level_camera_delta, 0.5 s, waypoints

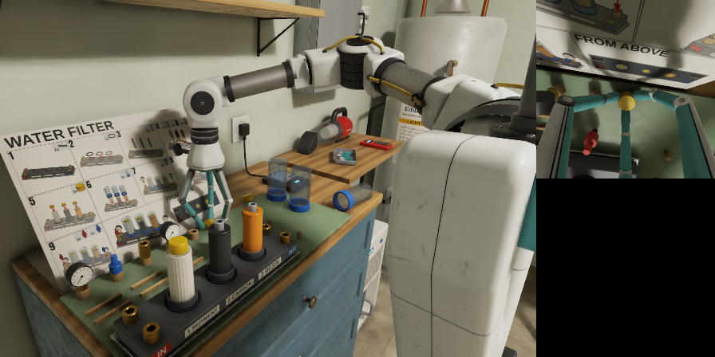R -132 409 715, 0 100 0, 85 0 53, 22, tips 0 -16 199, 16 10 199, -16 9 199. Base. Camera 433, 1 38 93, 100 -2 0

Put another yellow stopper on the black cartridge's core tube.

R515439443500500500485t500509497i486491495m514491495 B500500500
